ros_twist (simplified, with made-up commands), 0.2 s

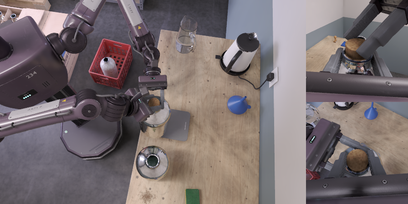R 454 354 1321, 5 69 -72, 100 -7 0, 41. L 457 351 1288, 84 -52 -13, -53 -85 0, 54. Camera 691 188 2100, -29 20 -94, 57 82 0

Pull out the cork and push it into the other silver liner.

right_twist: {linear: {x: 0.000, y: -0.002, z: 0.022}, angular: {x: 0.00, y: 0.00, z: 0.00}}
right_gripper: {position: 0.031}
left_twist: {linear: {x: 0.000, y: 0.002, z: -0.010}, angular: {x: 0.00, y: 0.00, z: 0.00}}
left_gripper: {position: 0.044}
